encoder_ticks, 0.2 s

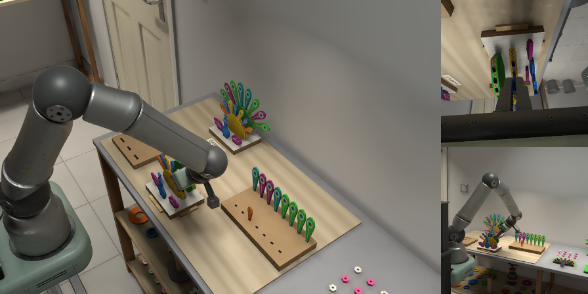R joints 61 27 33 117 22 62 -132, 413 -108 122, 0 62 -79, -100 0 0, 5. Torso joints 463. Camera 12 -855 971, 43 62 -65, 82 -58 0
2741,2351,2424,3374,2293,2748,547,5,463

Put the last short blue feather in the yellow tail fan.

2737,2356,2425,3380,2294,2736,547,6,463
